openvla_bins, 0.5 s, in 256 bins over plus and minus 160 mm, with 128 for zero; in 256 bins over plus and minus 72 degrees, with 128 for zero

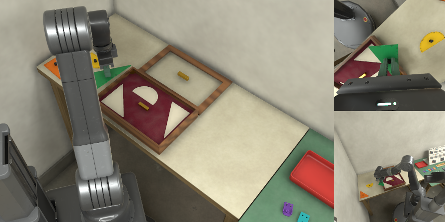R -216 -141 1414, 0 62 79, -27 -76 59, 9. Base. Camera 1148, 0 -61 -79

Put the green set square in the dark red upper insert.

185 154 108 127 174 187 1 128 128 128
